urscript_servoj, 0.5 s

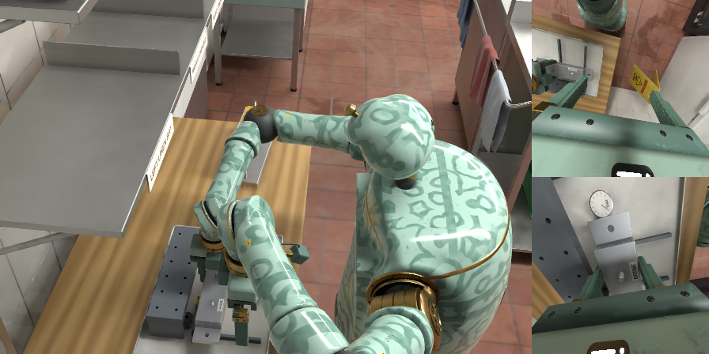R joints 90 20 -96 101 114 -100 23, 430 -43 92, 0 0 -100, -100 0 0, 58. L joints 157 53 -120 126 164 -108 98, 323 231 352, 0 0 -100, 0 100 0, 110. Torso joints 353. Base. Camera 233 870 1221, 7 -75 -66, -99 -11 2
servoj([1.5792, 0.3517, -1.6820, 1.7675, 1.9836, -1.7400, 0.3940]) # right
rq_move(121) # right
servoj([2.7487, 0.9268, -2.1008, 2.2048, 2.8664, -1.8890, 1.7069]) # left
rq_move(0) # left
set_torso([0.353])
set_base([0.000, 0.000, 0.0000])

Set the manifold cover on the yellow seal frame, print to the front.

servoj([1.6789, 0.6259, -1.6465, 1.9192, 2.1112, -1.8044, 0.2896]) # right
rq_move(151) # right
servoj([2.7488, 0.9282, -2.1011, 2.2061, 2.8658, -1.8889, 1.7070]) # left
set_base([0.000, 0.000, -0.0003])
